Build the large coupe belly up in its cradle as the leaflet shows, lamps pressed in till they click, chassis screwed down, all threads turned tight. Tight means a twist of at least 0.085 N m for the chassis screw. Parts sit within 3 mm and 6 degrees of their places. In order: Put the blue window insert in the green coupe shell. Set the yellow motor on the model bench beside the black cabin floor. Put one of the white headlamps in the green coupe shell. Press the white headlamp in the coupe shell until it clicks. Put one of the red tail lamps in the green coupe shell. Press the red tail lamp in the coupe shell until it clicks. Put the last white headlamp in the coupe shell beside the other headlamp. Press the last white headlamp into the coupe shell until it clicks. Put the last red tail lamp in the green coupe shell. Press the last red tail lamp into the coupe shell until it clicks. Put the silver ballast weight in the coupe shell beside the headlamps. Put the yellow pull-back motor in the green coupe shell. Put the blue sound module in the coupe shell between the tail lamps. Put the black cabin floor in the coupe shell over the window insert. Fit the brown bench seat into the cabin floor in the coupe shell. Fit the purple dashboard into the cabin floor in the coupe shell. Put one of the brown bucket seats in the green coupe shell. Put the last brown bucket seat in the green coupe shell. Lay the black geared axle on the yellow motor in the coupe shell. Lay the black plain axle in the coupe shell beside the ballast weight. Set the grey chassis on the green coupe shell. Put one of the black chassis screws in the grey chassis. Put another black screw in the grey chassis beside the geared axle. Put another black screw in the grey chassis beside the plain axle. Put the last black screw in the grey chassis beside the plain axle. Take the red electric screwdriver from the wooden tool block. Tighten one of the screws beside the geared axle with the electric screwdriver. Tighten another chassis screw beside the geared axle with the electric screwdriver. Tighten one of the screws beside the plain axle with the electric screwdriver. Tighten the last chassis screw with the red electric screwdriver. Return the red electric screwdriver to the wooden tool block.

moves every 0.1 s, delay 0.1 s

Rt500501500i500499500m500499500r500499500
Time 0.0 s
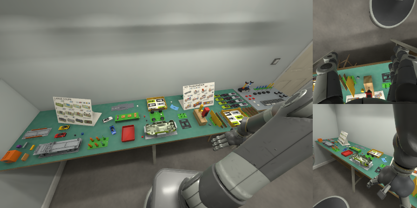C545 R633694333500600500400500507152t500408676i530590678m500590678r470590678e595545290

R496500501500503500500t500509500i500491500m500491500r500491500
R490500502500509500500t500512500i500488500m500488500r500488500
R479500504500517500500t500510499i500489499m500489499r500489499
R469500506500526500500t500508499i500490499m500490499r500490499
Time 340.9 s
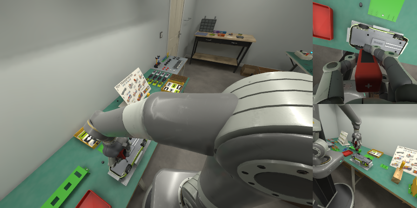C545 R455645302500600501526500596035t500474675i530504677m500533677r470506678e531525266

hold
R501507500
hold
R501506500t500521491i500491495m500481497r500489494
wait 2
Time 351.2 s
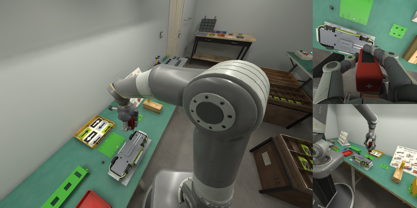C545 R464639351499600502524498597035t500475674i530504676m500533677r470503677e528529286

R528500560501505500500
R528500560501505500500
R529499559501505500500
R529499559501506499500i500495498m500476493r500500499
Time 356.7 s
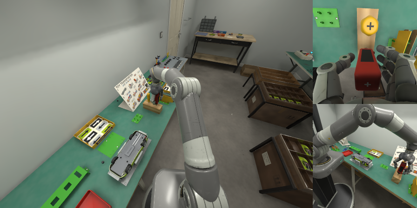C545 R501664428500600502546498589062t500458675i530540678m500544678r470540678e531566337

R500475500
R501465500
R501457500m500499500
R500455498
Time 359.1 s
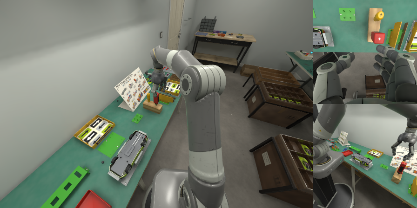C545 R505627411500600502546498589058t500458675i530540678m500540678r470540678e534544316

done
